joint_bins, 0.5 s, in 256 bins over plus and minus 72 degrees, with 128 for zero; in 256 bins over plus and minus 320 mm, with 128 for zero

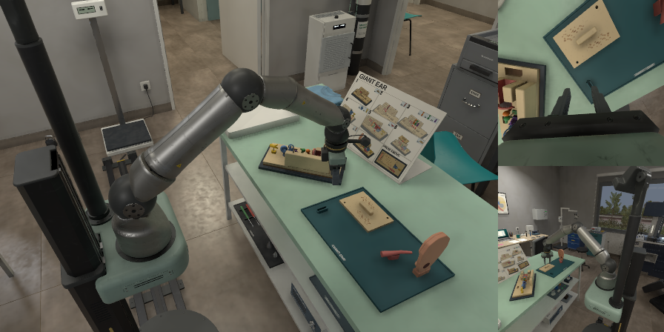R joints 9 45 13 82 -15 50 39, 665 -14 140, 8 -4 -100, -49 -87 0, 40. Torso joints 571. Base. Camera 47 -720 920, 31 71 -63, 91 -42 -2

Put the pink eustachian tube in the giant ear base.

151 139 132 113 124 127 96 92 128 128 128 128
